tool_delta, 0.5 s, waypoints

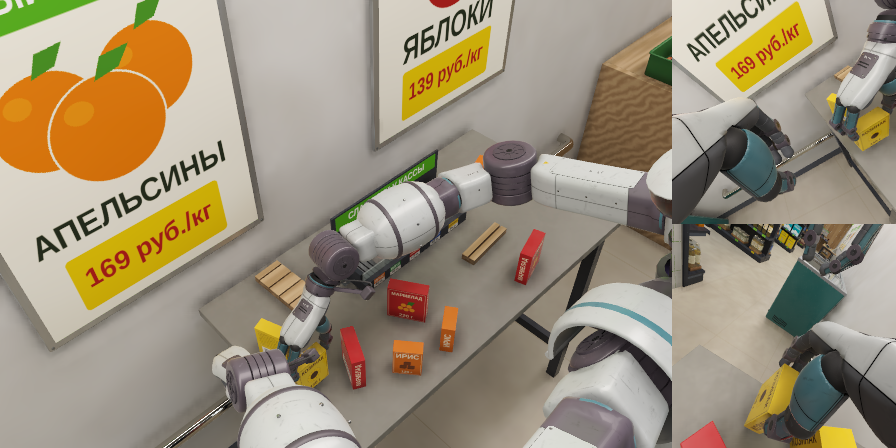R -125 1201 799, 0 100 -1, -72 -1 -69, 77, tips 21 9 153, 34 106 155, 9 106 155. L -219 1065 625, 0 100 0, 66 0 -75, 20, tips 21 -38 153, 34 -78 154, 9 -79 155. Base. Camera 1338, -4 70 71, 100 5 0

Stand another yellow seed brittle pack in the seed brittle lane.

R492423409500500499486t501521499i500490500m500489499 L501500500500500500499t500500500 B500500500
